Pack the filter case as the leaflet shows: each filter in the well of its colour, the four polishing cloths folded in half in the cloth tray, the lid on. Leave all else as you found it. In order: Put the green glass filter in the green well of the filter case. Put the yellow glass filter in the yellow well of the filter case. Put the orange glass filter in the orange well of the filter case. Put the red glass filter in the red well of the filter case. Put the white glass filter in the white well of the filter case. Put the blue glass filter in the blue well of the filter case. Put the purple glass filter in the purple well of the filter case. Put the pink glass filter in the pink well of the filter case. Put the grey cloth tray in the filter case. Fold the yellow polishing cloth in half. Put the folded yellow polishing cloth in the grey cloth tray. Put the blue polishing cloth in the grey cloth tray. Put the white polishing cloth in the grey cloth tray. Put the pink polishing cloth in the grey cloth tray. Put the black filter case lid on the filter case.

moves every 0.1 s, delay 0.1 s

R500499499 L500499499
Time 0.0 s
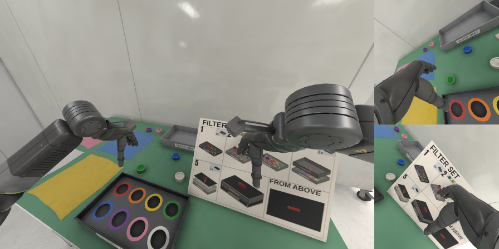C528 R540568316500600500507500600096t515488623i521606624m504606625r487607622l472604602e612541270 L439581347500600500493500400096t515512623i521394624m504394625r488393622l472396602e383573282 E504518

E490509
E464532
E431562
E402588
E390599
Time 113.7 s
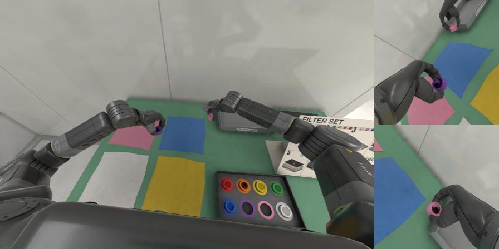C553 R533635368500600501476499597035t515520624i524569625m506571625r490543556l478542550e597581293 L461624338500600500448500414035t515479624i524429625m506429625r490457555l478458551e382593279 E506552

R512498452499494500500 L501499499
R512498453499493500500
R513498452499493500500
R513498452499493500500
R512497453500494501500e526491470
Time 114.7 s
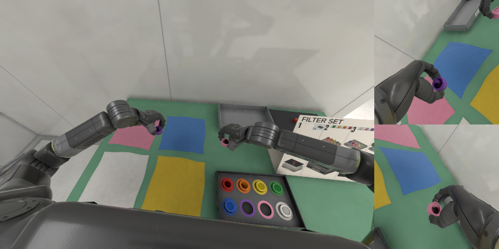C553 R543633326500600500457500591035t515520624i524569625m506571625r490543556l478542550e622577266 L461623338500600500448500414035t515479624i524429625m506429625r490457555l478458551e382593280 E506552

R501499495
hold
hold
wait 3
R499500500
hold
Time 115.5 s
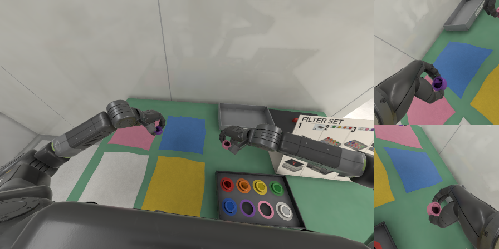C553 R544633324500600500457500590035t515520624i524569625m506571625r490543556l478542550e623576264 L461623338500600500448500414035t515479624i524429625m506429625r490457555l478458551e382593280 E506552

hold
R500499500
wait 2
B495496500
B485490500
B474483500
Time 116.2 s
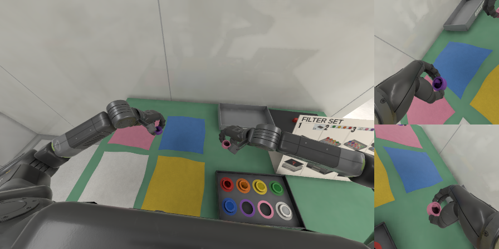C553 R544634324501600500457501590035t515520624i524569625m506571625r490543556l478542550e624577264 L461624338500600499448500414035t515479624i524429625m506429625r490457555l478458551e382593279 E506552

B464477500
B456472499
B450468499
B446465499
B443463500
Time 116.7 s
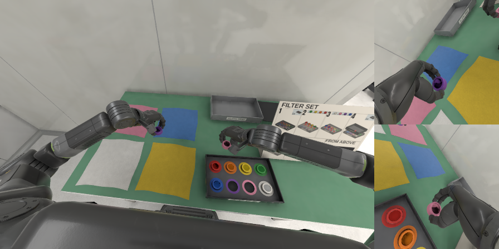C553 R544633324500600500457500590035t515520624i524569625m506571625r490543556l478542550e622577267 L461623338500600500448500414035t515479624i524429625m506429625r490457555l478458551e380593282 E506552

B443463500
B445465500
Ri498493499m500491497 B450468499
B457472499
B465477500
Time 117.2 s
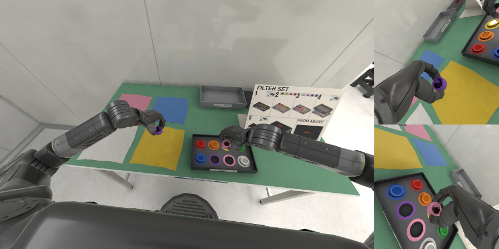C552 R543633325500600500457500590035t515520624i524569625m506571625r490543556l478542550e623577265 L461623338500600500448500414035t515479624i524429625m506429625r490457555l478458551e381593281 E506552

B474483500
B484489500
hold
hold
hold
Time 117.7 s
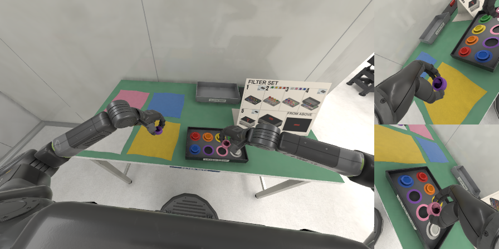C552 R543633325500600500457500590035t515520624i523569626m506571625r490543556l478542550e622577266 L461623339500600500448500414035t515479624i524429625m506429625r490457555l478458551e381593281 E506552

hold
hold
hold
R501503497500499500500
R501509498500498500500
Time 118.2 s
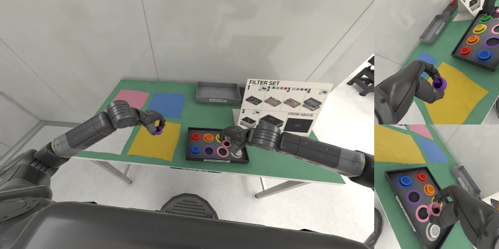C553 R544633324500600500457500590035t515520624i523569626m506571625r490543556l478542550e623577264 L461623338500600500448500414035t515479624i524429625m506429625r490457555l478458551e382593280 E506552

R501517498500497500500
R501521497500497500500
R501523497
R501522498
R500518499
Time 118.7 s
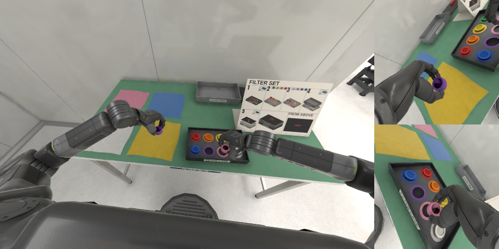C553 R544643323500600500453500588035t515520624i523569626m506571625r490543556l478542550e623580263 L461623338500600500448500414035t515479624i524429625m506429625r490457555l478458551e382593279 E506552

R500513500
R500507500
R500502500
hold
hold
hold
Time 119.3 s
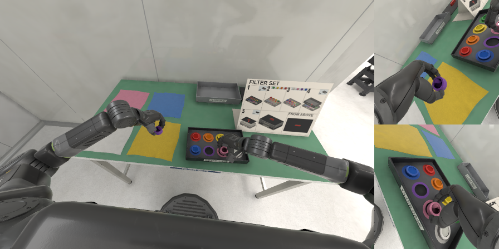C553 R544648323500600500453500588035t515520624i523569626m506571625r490543556l478542550e622582262 L461623338500600500448500414035t515479624i524429625m506429625r490457555l478458551e382593280 E506552

hold
R500498500
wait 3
R499501501
R499503502
R499505502
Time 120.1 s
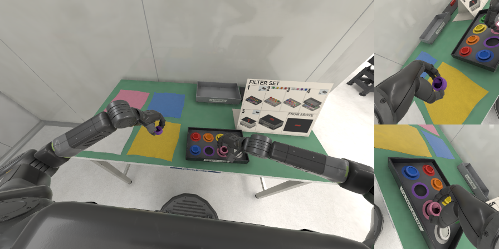C553 R544648324500600500453500588035t515520624i523569626m506571625r490543556l478542550e622583262 L461623338500600500448500414035t515479624i524429625m506429625r490457555l478458551e382593280 E506552

R499505501
R499505500
R499504500
hold
hold
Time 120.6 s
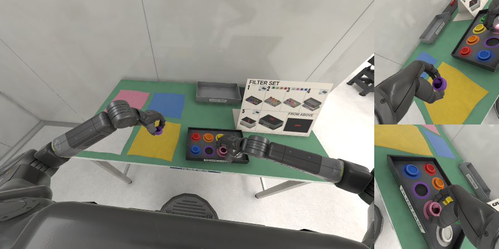C553 R544651324500600500453500588035t515520624i523569626m506570625r490543556l478542550e621584263 L461623338500600500448500414035t515479624i524429625m506429625r490457555l478458551e382593280 E506552

hold
Rt500511498i500495499m500494498
Rt500504500i500498500m500498500
Rt500499500i500501500m500501500 Lt501485497i500507499m499506499
Rt500499500i499501500m500501500
Rt500499500i500502500m500502500
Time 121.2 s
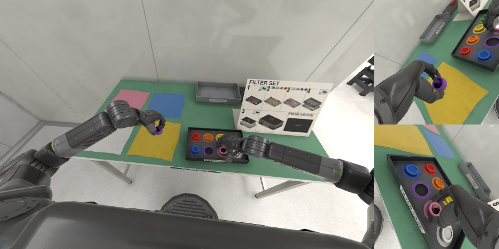C553 R544651324500600500453500588038t515518625i524570626m506572626r490543556l478542550e621584263 L461623338500600500448500414035t515479624i524429625m506429625r490457555l478458551e382593280 E506552

Rt500498500i500503500m500502500
Rt500496500i500504500m500504500
Rt500497500i500505500r500499501l500499501
Rt500501500i500504500r500499502l501497503
Rr500498506l500499504
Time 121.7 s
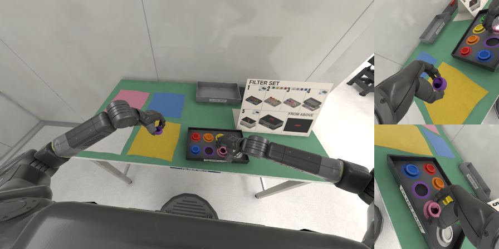C553 R544651324500600500453500588046t515515625i523575626m506576626r490542557l478541551e621584263 L461623338500600500448500414035t515479624i525428625m505428625r490457555l478458551e382593280 E506552

Rr500499504l501498504
Rl501499505
Rr500500502
Rl500501503
Rr500500502l500500502
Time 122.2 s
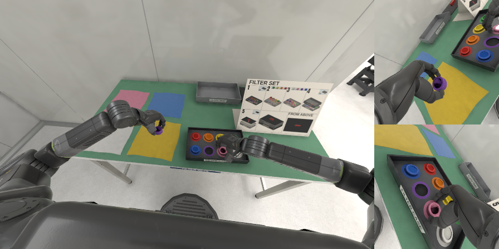C553 R544651324500600500453500588045t515517625i524577626m506576626r490541562l479539558e621584263 L461623338500600500448500414035t515479624i525428625m505428625r490457555l478458551e382593280 E506552

Rr500500502
R500497499r500500502
R500493499r500500502
R501488500
R501483500r500499501
R501477499 Lt501486497i498508498
